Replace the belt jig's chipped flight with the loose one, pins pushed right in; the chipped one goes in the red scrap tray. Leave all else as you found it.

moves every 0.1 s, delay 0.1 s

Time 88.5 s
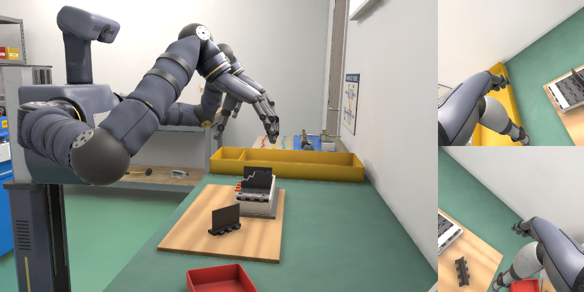C511 R515532443500600500599500488096t515488623i521606624m504606625r487607622l472604602e453533395 L530532549500600500401500512096t515512623i521394624m504394625r487393622l472396602e487539607

hold
B495500500
B482500500
B468500500
B463500500
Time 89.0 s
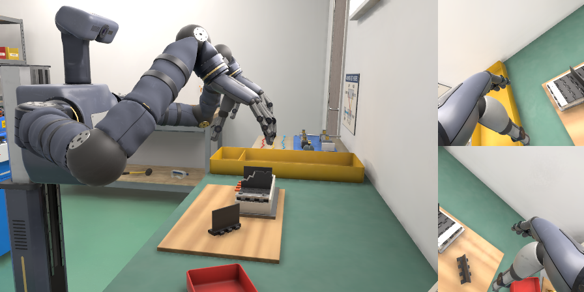C511 R510533444499600500599501488096t515488623i521606624m504606625r487607622l472604602e446533396 L524533549499600500401499512096t515512623i521394624m504394625r487393622l472396602e480539608

B469500500
B483500500
hold
hold
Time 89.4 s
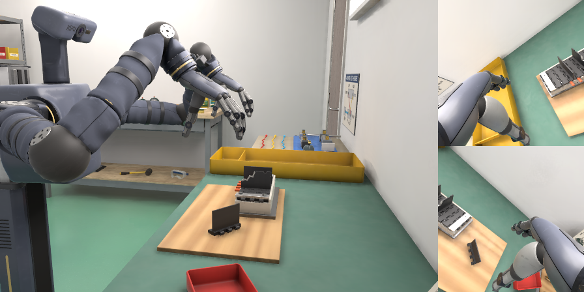C511 R499532445501600500599499488096t515488623i521606624m504606625r487607622l472604602e437533397 L513532550501600500401501512096t515512623i521394624m504394625r487393622l472396602e471539609

hold
hold
hold
hold
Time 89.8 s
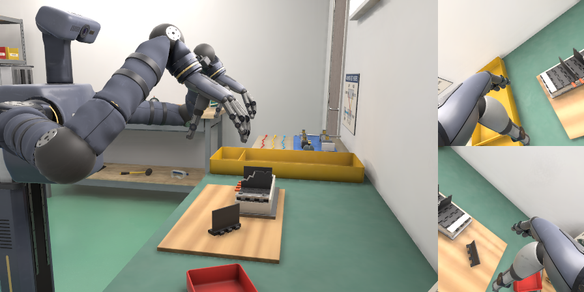C511 R500532445500600500599500488096t515488623i521606624m504606625r487607622l472604602e438533397 L514532550500600500401500512096t515512623i521394624m504394625r487393622l472396602e472539609

hold
hold
hold
hold
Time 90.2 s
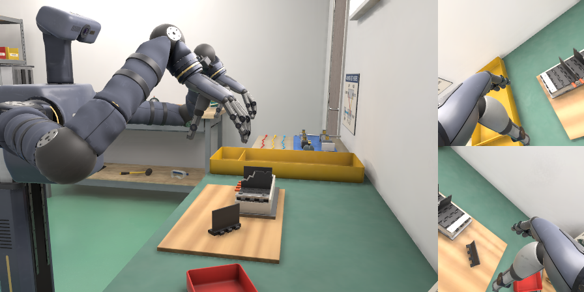C511 R500532445500600500599500488096t515488623i521606624m504606625r487607622l472604602e438533397 L514532550500600500401500512096t515512623i521394624m504394625r487393622l472396602e472539609

hold
hold
Re499499499 Le499499501
Re497497498 Le498498502
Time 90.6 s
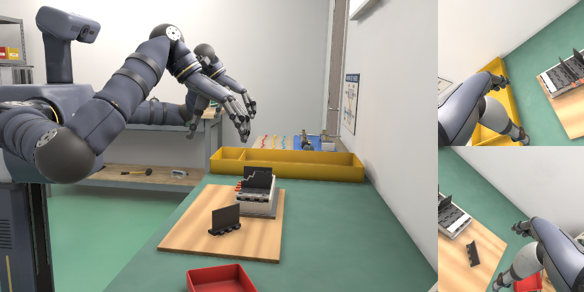C511 R500532445500600500599500488096t515488623i521606624m504606625r487607622l472604602e438533397 L515532550500600500401500512096t515512623i521394624m504394625r487393622l472396602e472539609

R499500500
R499501500e496496497 L499501500e497497504
Re495494497 Le496496505
Re495492497 L500500500e496494505
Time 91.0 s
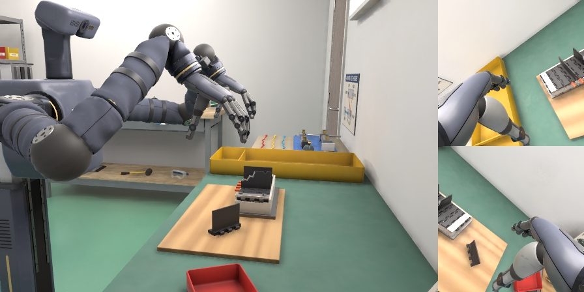C511 R500532445500600500599500488096t515488623i521606624m504606625r487607622l472604602e436531396 L514532550500600500401500512096t515512623i521394624m504394625r487393622l472396602e470538610

R500501500e494493497 L500501500e495495505
Re494492497 Le495494505
R500500500e493490496 Le494493506
Re493491496 Le494493506
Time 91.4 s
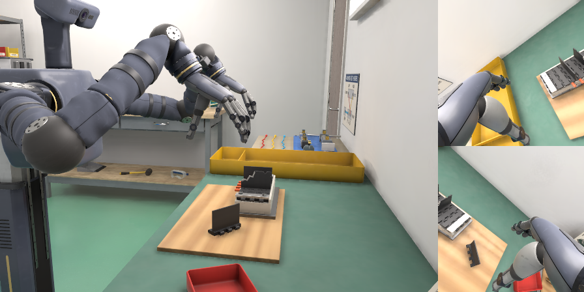C511 R500532445500600500599500488096t515488623i521606624m504606625r487607622l472604602e434527394 L515533550500600500401500512096t515512623i521394624m504394625r487393622l472396602e468535612

Re494490497 Le494493505
Re493490497 Le494493505
Re493490497 Le493492505
Re493489497 Le492491505
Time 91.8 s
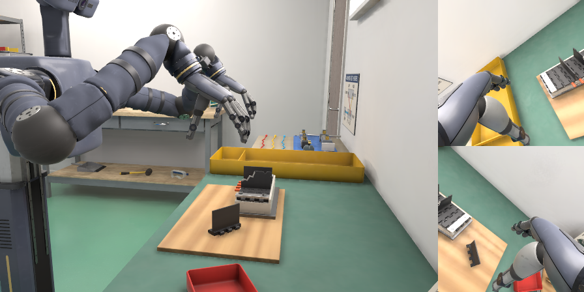C511 R500532445500600500599500488096t515488623i521606624m504606625r487607622l472604602e431524393 L514533550500600500401500512096t515512623i521394624m504394625r487393622l472396602e466532614

Re492488497 Le492490506
Re493487497 Le492489506
Re493488498 Le492490505
Re493487498 Le492489505
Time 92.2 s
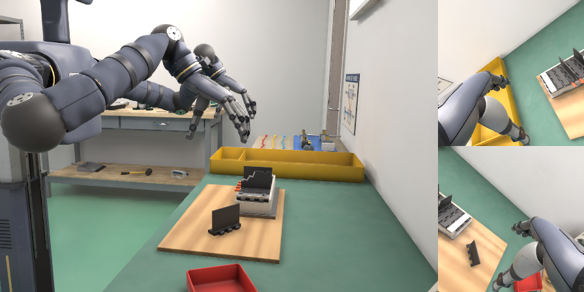C511 R500532445500600500599500488096t515488623i521606624m504606625r487607622l472604602e428518392 L514533550500600500401500512096t515512623i521394624m504394625r487393622l472396602e462527616

Re493487498 Le492489505
Re493487498 Le492489504
Re493486498 Le492488504
R500499500e493486498 Le492487504
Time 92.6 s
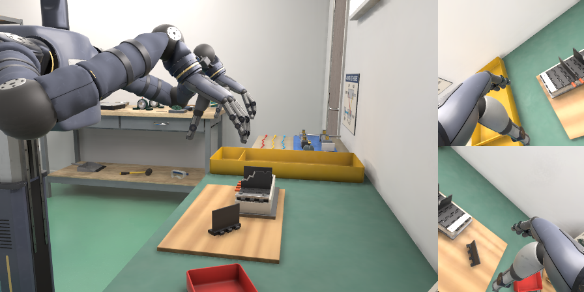C511 R500532445500600500599500488096t515488623i521606624m504606625r487607622l472604602e425512391 L515533550500600500401500512096t515512623i521394624m504394625r487393622l472396602e459522618

Re494486499 Le492488504
Re495488499 Le493490503
Re496491499 Le495492502
Re497493500 L500499500e496493502
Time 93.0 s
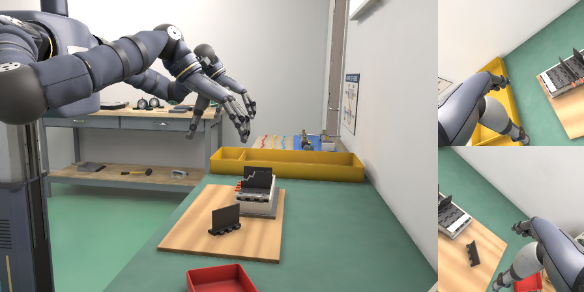C511 R500532445500600500599500488096t515488623i521606624m504606625r487607622l472604602e423508391 L514533550500600500401500512096t515512623i521394624m504394625r487393622l472396602e457518619

R500499500 Le497494501
hold
Re499497500 Le499497501
hold
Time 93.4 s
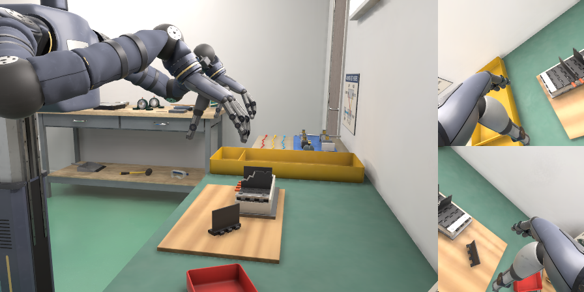C511 R500532445500600500599500488096t515488623i521606624m504606625r487607622l472604602e422505391 L514533550500600500401500512096t515512623i521394624m504394625r487393622l472396602e455516620

hold
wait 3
Li499500500m500508500r500502501
Li497500500m500530494r500525500l501510505
Li495500500m501553474r501555484l504540505
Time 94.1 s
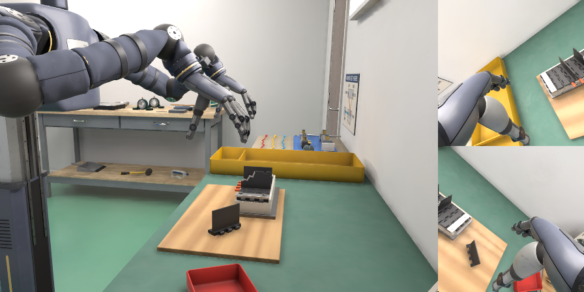C511 R500532445500600500599500488096t515488623i521606624m504606625r487607622l472604602e422505391 L514533550500600500401500512096t515512623i521394624m504396625r487393622l472396602e455515620

Li495500500m502551453r502559458l507562483
Lm502529457r502538446l506551456
Lm501509476r501512463l503524456
Lm500501492r501501485l500502474
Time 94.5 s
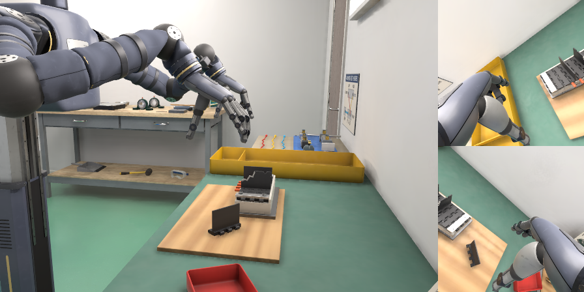C511 R500532445500600500599500488096t515488623i521606624m504606625r487607622l472604602e422505391 L514532550500600500401500512072t515512623i515395624m506456578r489460575l479462576e455515620

Lr500499497l500500494
Lm500500499r500500498l501500498
Ll501500498
Ll501500498
Ll500500499
Rm500499500 Ll500499499
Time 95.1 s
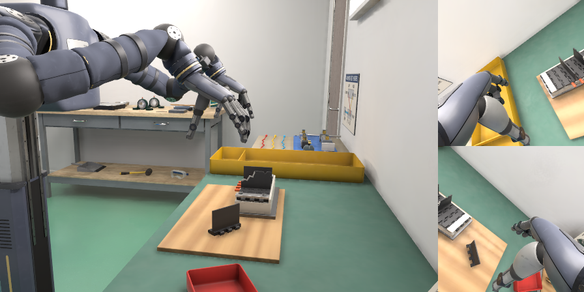C511 R500532445500600500599500488096t515488623i521606624m504606625r487607622l472604602e422505391 L515532550500600500401500512072t515512623i515395624m506456574r490460566l479462560e455515620

Ri498500500m500488501r500494501l500499500
Ri496500500m500457488r500467498l502482507
Ri495500500m502442464r502438474l505451500
Rm502457455r502445453l507438474
Ri498500500m502481466r503470452l505457455
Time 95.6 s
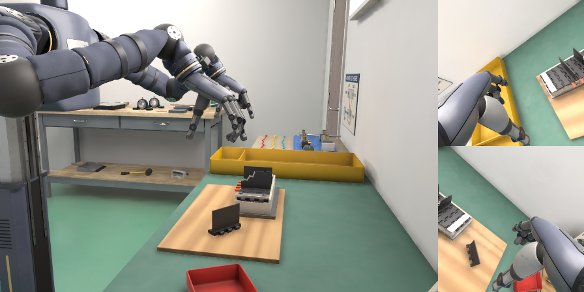C511 R500532445500600500599500488076t515488623i517605624m505553602r487555608l474568608e422505391 L515532550500600500401500512072t515512623i515395624m506456574r490460566l479461559e455515620

Rl503485459
Rm500498493l500500480
Rm500499495
Rr501500498
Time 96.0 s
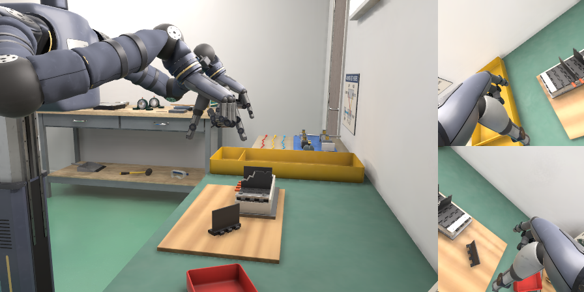C511 R500532445500600500599500488072t515488623i515605624m506544577r490539570l478539561e422505391 L514532550500600500401500512072t515512623i515395624m506456574r490460566l479461559e455515620

Rm500500499l501500499
Rr500500498
Rr500501498
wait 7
Rt500501500i500499500 Lt500499500i500502501
R499502502497497500500t500509502i500491502 L498502499503503499500t500491502i500515502
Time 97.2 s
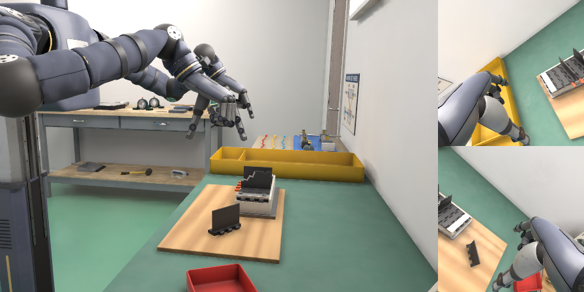C511 R500532445500600500599500488072t515488623i515605624m506543575r490540567l479539560e422505391 L515532550500600500401500512072t515512623i515395624m506456574r490460566l479461559e455515620

R498504505494493499500t500512501i500488501 L497504497506507497500t500488501i500517501
R497506508491490499500t500515501i500485501 L496507495509511496500t500485501i500513500
R497507510489488499500t500511500i500488500 L495509494510513495500t500489500i500510500
R497508511487487499500t500511500i500488500 L495509493511514495500t500489500i500513500
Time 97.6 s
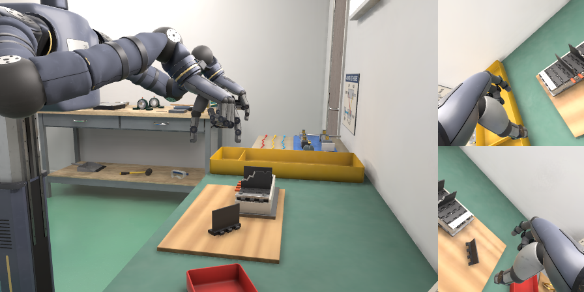C511 R499534447501600490600498499049t515502625i516590625m506543575r490540567l479539560e423506392 L513535549505599510403503524049t515498625i515412625m506456574r490460566l479461559e455515620

R496508510487486498500t500512500i500488500 L495510494512515495500t500488500i500512500
R496508510487486498500t500512500i500488500 L494510493512515495500t500489500i500512500
R496508510487486499500t500510500i500488500 L494510493511514495500t500490500i500512500
R495508511487486499500t500509500i500488500 L494510493511514494500t500491500i500512500
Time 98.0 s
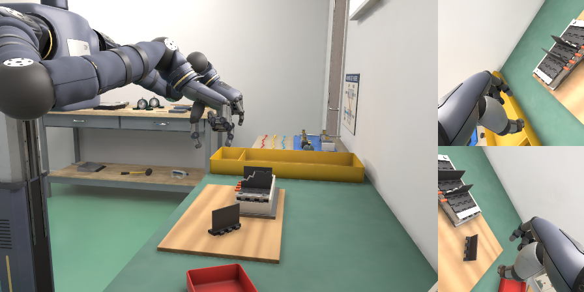C511 R498537451508596472598498520028t515516625i516575626m506543575r490540567l479539560e426506394 L512539547516596524411504545028t515485625i515427626m506456574r490460566l479461559e456515619

R495509511488486499500t500509500i500489500 L494510494512515494500t500491500i500506500
R496509510488486498500t500510500i499495500 L494510495512515495500t500489500i500505500
R496509509487486498500t500501499i500498499 L494510495512514495500t500496499i500506499
R495509510487486499500t501511497i502486496m500500498r500500498l500500499 L494510494511514495500t501483495i503520494m500500498r500500498l500500498
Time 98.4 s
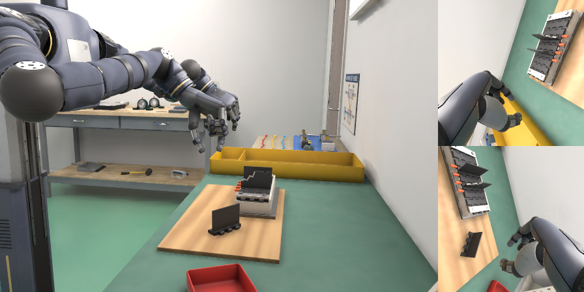C511 R497541454517589457592501540012t515527625i515564626m506543575r490540567l479539560e428508395 L510543545530588535423501563012t515473625i515437626m506456574r490460566l479461559e455516619

R495509510487487499500t500503500i500498500m501500500r500500499l500500499 L494510494511515495500t500497500i500502500m500500501r501500500l500501500
R496509510488487499500m501500500l499500500 L494511495512515495500t501487497i502509497m500500499r500500499l500500499
R496509510488486499500i499505501m500500501l500500501 L494511495512514495500t499505502i498489503m500500501r500500501l500500501
R495509509487486498500t501512496i502488496m499500498r500500499l500500499 L494510494511514495500t500504502
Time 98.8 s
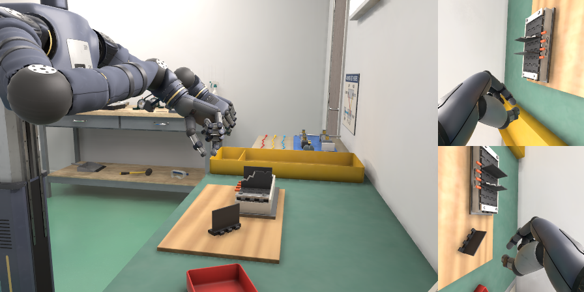C511 R496544458528579446582509556007t515530624i516561625m507543574r490540566l478539559e430509397 L508547543545579542438494578000t516462622i517448623m506456574r490460565l478461559e455516619

R495510509487486498500t500501500i500501500m499500500r500500501l501500500 L494510494511515495500t499506502
R495510509487486499500e505499503 L494511495512515494500
R495509509488486499500m500500501l500500501 L494511496512514494500i500499500
R495509509488486498500i499503501 L494511496512514495500
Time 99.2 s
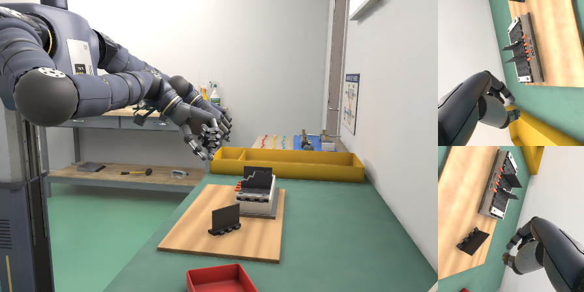C511 R494548462542567439569520569004t515533624i516560625m506544574r491540566l479539559e432509399 L506551540561567543455484588006t515468624i515438626m506456574r490460566l478461559e455516620

R495510509487486499500 L494511496512515495500
R495510509487487499500 L494511495511515495500e500496502
R496509508487487499500 L494511496511514495500
R495509508488486499500 L495510496512514495500
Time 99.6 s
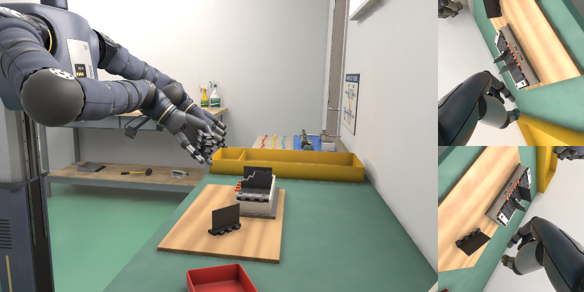C511 R493552465555554437555533577006t515531624i515562625m506544574r491540566l479539560e433510401 L504555538574554539472472592006t515468624i516438625m506456574r490460566l478461559e455516620

R495510508488486499500 L495511494512515495500
R495510508487486498500 L495512492512515495500
R496509508487486498500 L495513490511515495500
R496509507487486499500 L496514485511514495500
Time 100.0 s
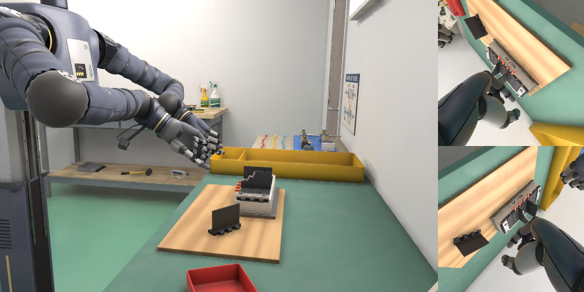C511 R491555469569541441540546579006t515531624i515562625m506544574r491540566l479539560e435511402 L502560535586542530489457590006t515468624i516438625m506456574r490460566l478461559e455516619

R496509507488487499500 L497516480512514495500
R496510507488487499500 L498519468512515495500
R496509507488486499500e506497503 L499522458512515495500e517511464
R496508506489487499500e506496503 L499523452512514495500e518511456
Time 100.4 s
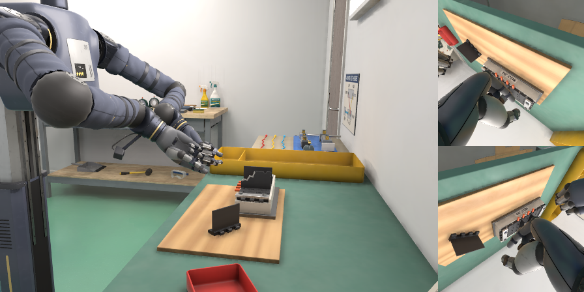C511 R490559473581530449525560576006t515531624i515562625m506544574r491540566l479539560e436510403 L501567524594530517504442581006t515468624i516438625m506456574r490460566l478461559e460520609

R497507505490489499500 L501523452511514495500e515510456
R497505504492492499500 L507521460508511496500e510507463
R498503503495495499500 L513519472505508498500
L517514485503504499500
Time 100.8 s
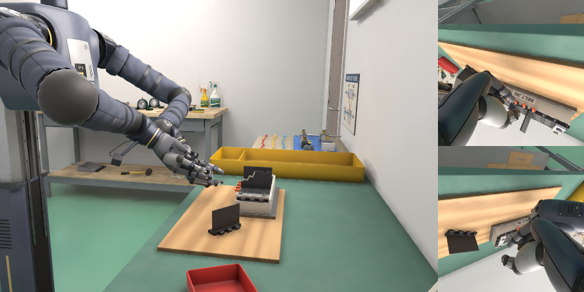C511 R489561475588522458516569570006t515531624i515562625m506544574r491540566l479539560e438510404 L503575506597522505512431571006t515468624i516438625m506456574r490460566l478461559e464523595

L518510493
L512505498
hold
hold
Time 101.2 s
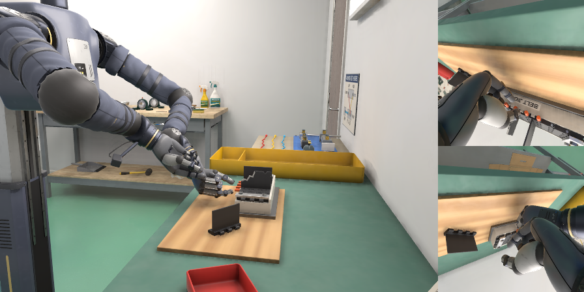C511 R489561475589522459515571569006t515531624i515562625m506544574r491540566l479539560e438510405 L509579502598521503514429569006t515468624i516438625m506456574r490460566l478461559e466523590

hold
L504499498
L508499497
L510499496500501501500
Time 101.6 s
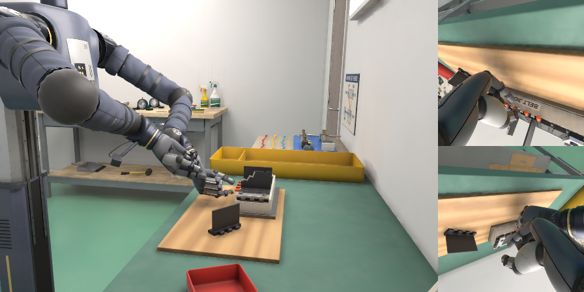C511 R489561475589522459515570569006t515531624i515562625m506544574r491540566l479539560e438510404 L510579502598521502514429569006t515468624i516438625m506456574r490460566l478461559e466523590

L509499497
L506499498
L502500500499500500500
hold
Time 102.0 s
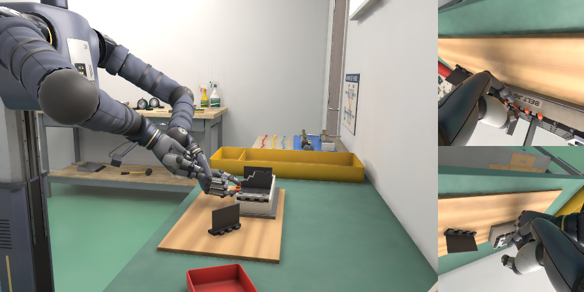C511 R489561475589522459515570569006t515531624i515562625m506544574r491540566l479539560e438510404 L514579500597522502515429569006t515468624i516438625m506456574r490460566l478461559e467522588

hold
hold
Lt500496500i500504500
Lt500495500
L500501501t500495500i500505500
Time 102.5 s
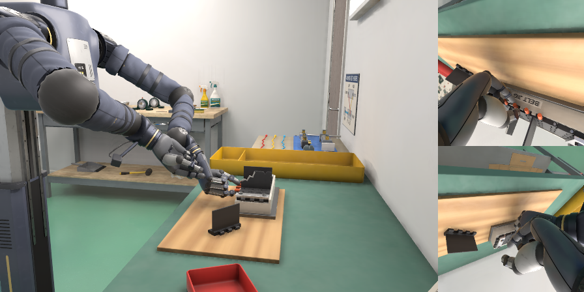C511 R489561475589522459515570569006t515531624i515562625m506544574r491540566l479539560e438510404 L514579500597522501515430570002t515465624i516441625m506456574r490460566l478461559e467522589

Lt500495500i501505500
Lt500499500i500505500
Lt500498500i500503500
Lt501494498i501505498m500500499r500500499l501500499
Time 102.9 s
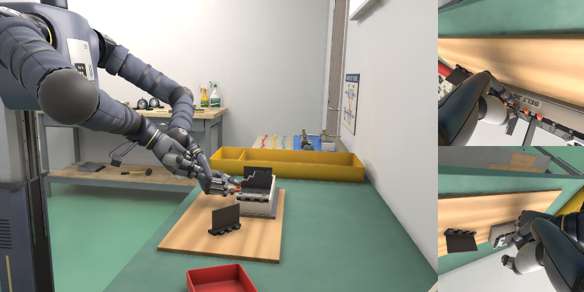C511 R489561475589522459515570569006t515531624i515562625m506544574r491540566l479539560e438510404 L514579501597522501515430570000t515464625i516444626m506456574r490460566l478461559e467522589

Lt501492497i501505497m500500497r500500497l501500497
Lt501490497i501507497
Lt501492498i501507498m500500497r500500497
Lm500500497r500500497l500500498
Lm500500497
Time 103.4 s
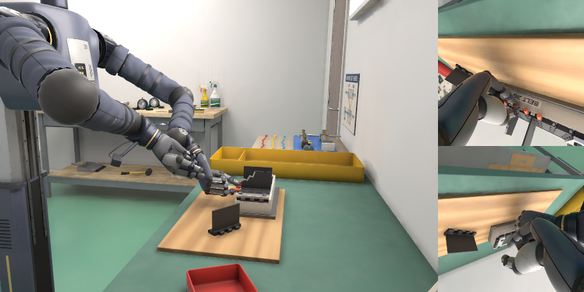C511 R489561475589522459515570569006t515531624i515562625m506544574r491540566l479539560e438510404 L514579501597522501515430570000t515463625i516444626m506456571r490460562l479461556e467522589

hold
Lm500500497r500499498l500499499
hold
hold
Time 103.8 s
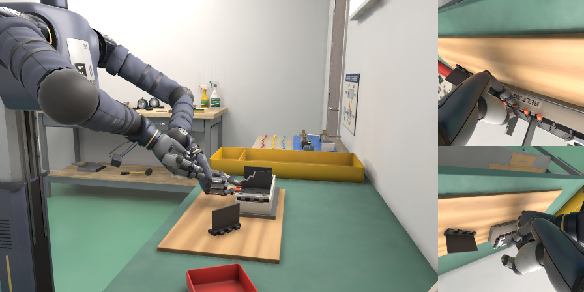C511 R489561475589522459515570569006t515531624i515562625m506544574r491540566l479539560e438510404 L514579501597522501515430570000t514463625i516445626m506456567r490460560l478460555e467522589

hold
hold
hold
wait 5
L489500502
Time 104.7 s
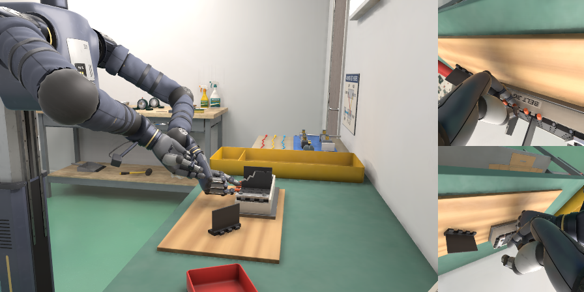C511 R489561475589522459515570569006t515531624i515562625m506544574r491540566l479539560e438510404 L514579501597522501515430570000t514463625i516445626m506456566r490459559l478460554e467522589

L478500504
L472500506
L472500506
L473500506e495505505
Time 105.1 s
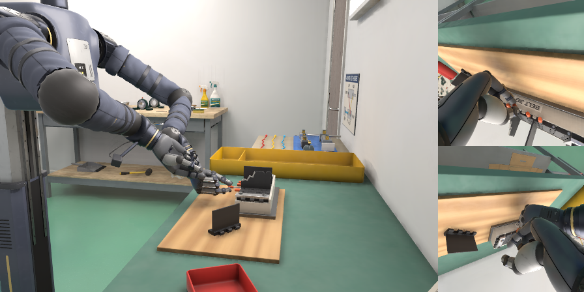C511 R489561475589522459515570569006t515531624i515562625m506544574r491540566l479539560e438510404 L506579502597522501515430570000t515463625i516445626m506456566r490459559l478460554e465524591

L473500505e496505504
L473500505
L473500507
L479500515501502501500
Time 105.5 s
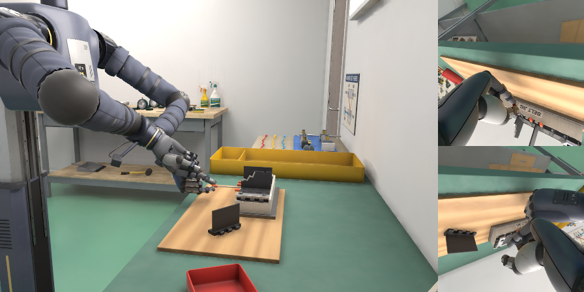C511 R489561475589522459515570569006t515531624i515562625m506544574r491540566l479539560e438510404 L493579505597522501515430570000t515463625i516445626m506456566r490459559l478460554e462528594

L486501525501505502500
L498501537502508504500
R501501503 L508502547502510505500
R505507511 L513502551502511506500e491460552
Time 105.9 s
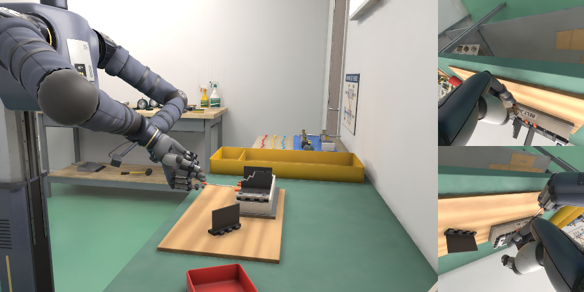C511 R489561475589522459515570569006t515531624i515562625m506544574r491540566l479539560e438510405 L489580517596527493524429566000t515463625i516445626m506456566r490459559l478460554e459520611

R510513520 L512502548502511506500e489460546
R515518529 L510501539502509504500e489468534
R517522534 L507501528501507503500
R518523537 L504500515501504502500
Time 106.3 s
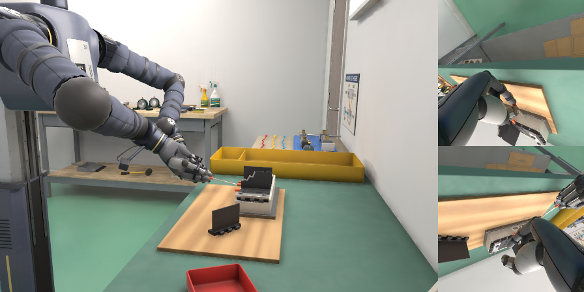C511 R494567485589521459515571569006t515531624i515562625m506544574r491540566l479539560e444516416 L493581535592533480538430560000t515463625i516445626m506456566r490459559l478460554e454507626

R519523535500499500500
R521520524
R522516511
R520511502
